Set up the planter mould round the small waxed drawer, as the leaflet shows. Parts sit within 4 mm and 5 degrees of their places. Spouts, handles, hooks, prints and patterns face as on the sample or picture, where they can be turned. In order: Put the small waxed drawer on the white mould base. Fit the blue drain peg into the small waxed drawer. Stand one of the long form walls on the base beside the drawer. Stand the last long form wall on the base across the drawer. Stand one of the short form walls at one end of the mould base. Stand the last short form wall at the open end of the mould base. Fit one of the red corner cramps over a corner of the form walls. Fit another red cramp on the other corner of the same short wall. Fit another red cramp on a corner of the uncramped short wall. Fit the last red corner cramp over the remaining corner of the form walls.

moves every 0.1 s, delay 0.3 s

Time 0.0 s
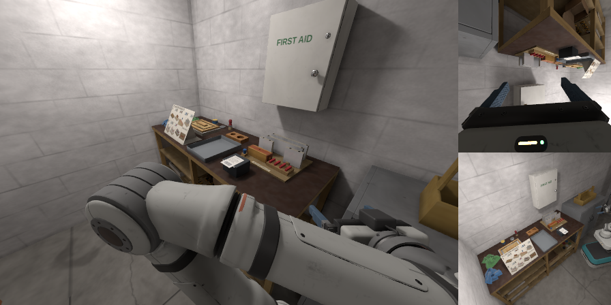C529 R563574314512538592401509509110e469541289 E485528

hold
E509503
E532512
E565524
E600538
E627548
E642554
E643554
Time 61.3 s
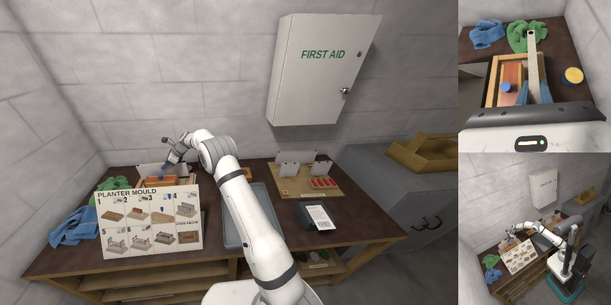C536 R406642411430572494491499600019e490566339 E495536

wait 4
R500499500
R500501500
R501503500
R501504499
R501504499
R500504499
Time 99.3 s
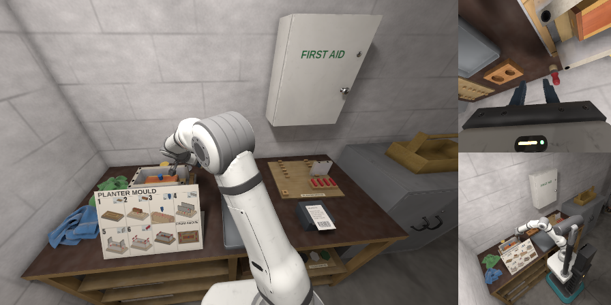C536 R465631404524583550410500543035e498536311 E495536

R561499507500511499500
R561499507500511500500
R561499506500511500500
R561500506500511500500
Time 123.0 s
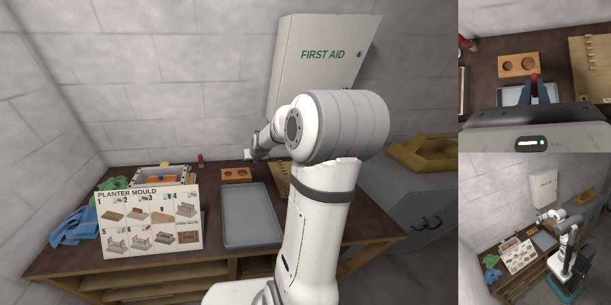C536 R519628403497586550600499507012e530524298 E495536

R441499500
R441499500
R442500500
R442500499
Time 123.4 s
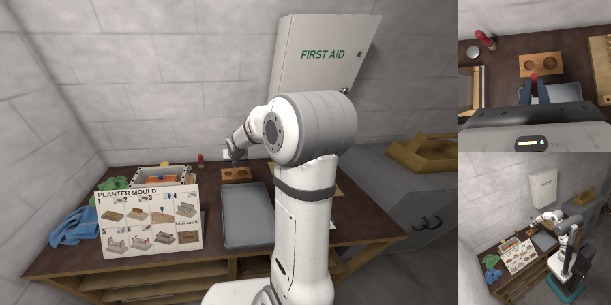C536 R499628403497586550600499508012e522525300 E495536

R442500499
R441499499
R441500500
R442500500
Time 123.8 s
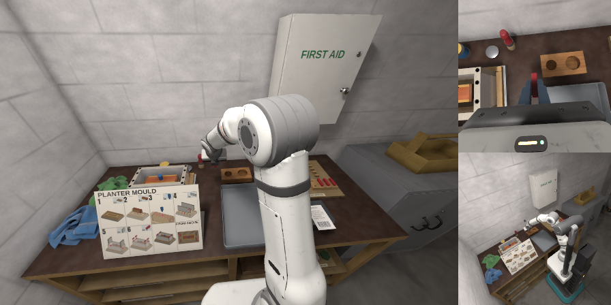C536 R475628403497586550600499508012e513528304 E495536

R442500500501499501500
R442501500503499501500
R442501500504499501500
R441502500504500501500
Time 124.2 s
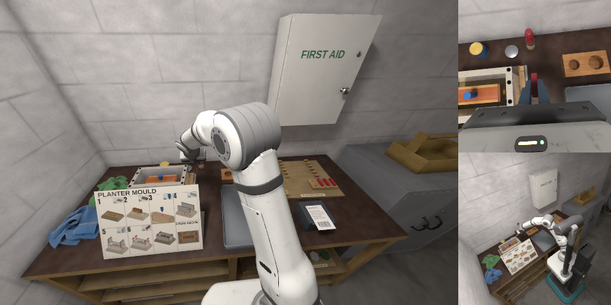C536 R451628403497586550600499508012e502533308 E495536

R441501500505500501500
R442502501505499500500
R442502501505499500500
R442502501505499501500
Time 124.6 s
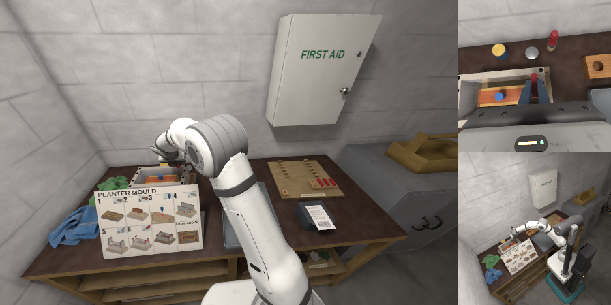C536 R427629403496583555600499508012e489541311 E495536

R442501500505500501500
R442501500505500501500
R442501501505499501500
R446502501505499501500
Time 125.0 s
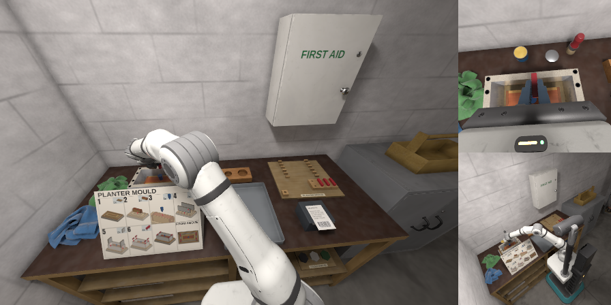C536 R404630404495580560600499509012e475552313 E495536

R453501500505499501500
R465501500
R477500500502500501500
R490499500
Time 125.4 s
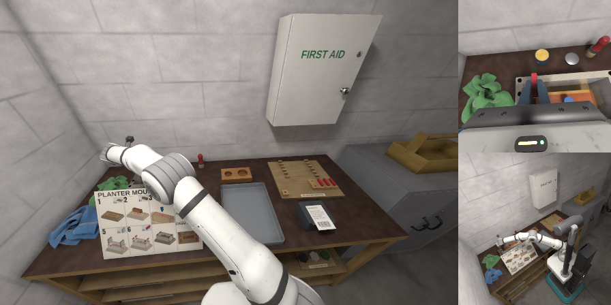C536 R382631404494576565600499510012e461569314 E495536

R496499500501500500500
hold
R500500500
hold
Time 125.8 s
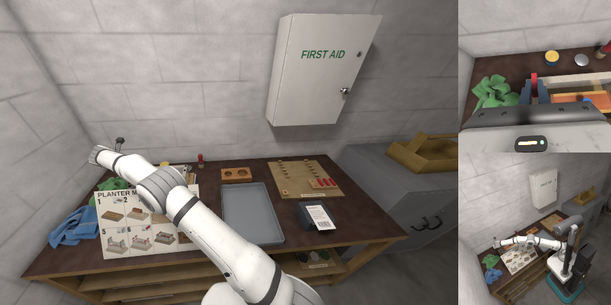C536 R376631404494574567600499510012e457576315 E495536

hold
hold
hold
R500502500
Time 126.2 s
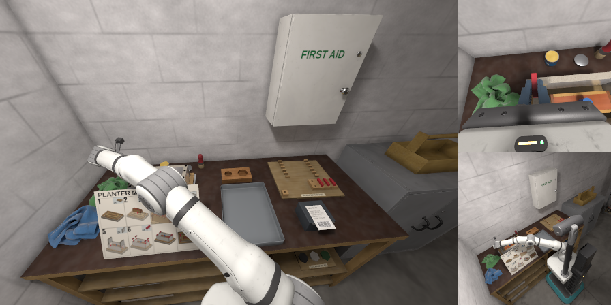C536 R376631404494574567600499510012e457576315 E495536

R500505500
R500509500
R501510500501501500500
R501510500
R500510500
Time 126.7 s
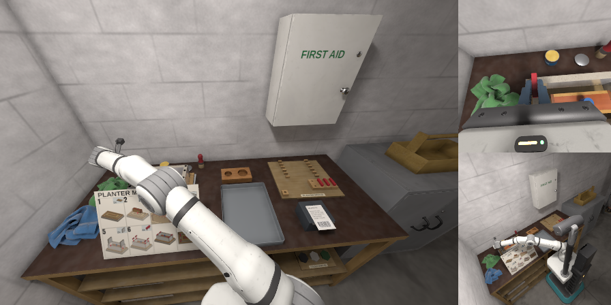C536 R376633404494574567600499510012e457576315 E495536

R500510500
R500511499
R500514499
R501515500498500499500
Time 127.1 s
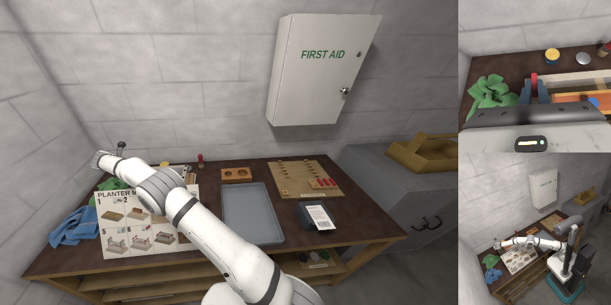C536 R376637405494573568600500509012e456577315 E495536

R501516500
R501514500
hold
hold
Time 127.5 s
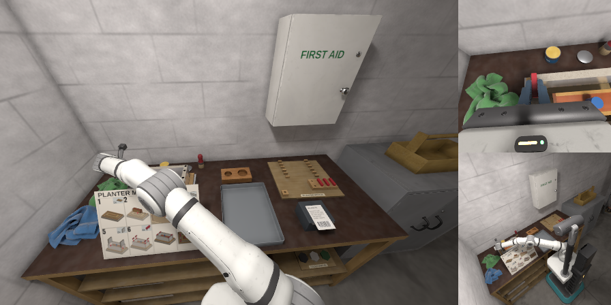C536 R376639405494574567600500509012e455579316 E495536

R501506499499500499500
R501501499500500499514
R501500499
hold
hold
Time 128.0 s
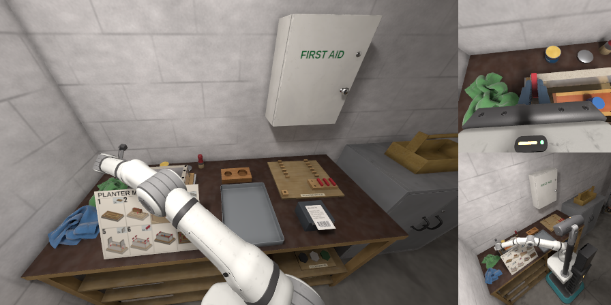C536 R376639404494573568600499509012e456578315 E495536

hold
hold
R500494500
R501488500500500500538
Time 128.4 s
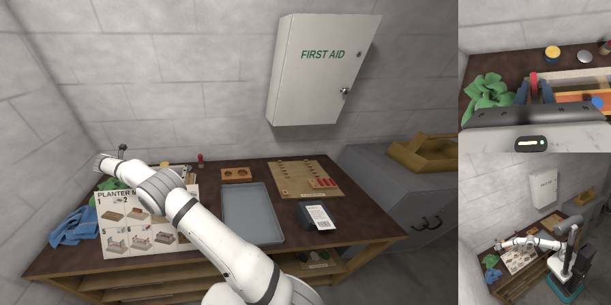C536 R376639404495573568600499509026e456578315 E495536

R508482500500501501500
R519481500499503500500
R534485501499506500500
R546493501499509500500
R555499501499510500500
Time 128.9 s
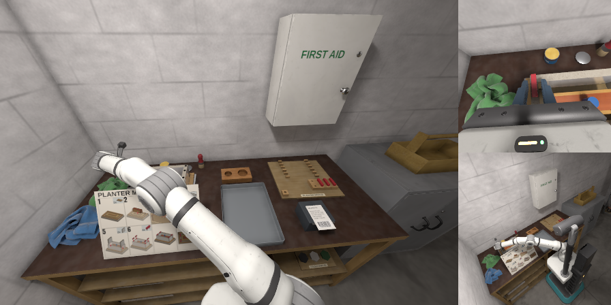C536 R378635404495574568600500508035e458573315 E495536

R560502501499511500500
R561504501499511500500
R561504501499512500500
R561504501499512500500
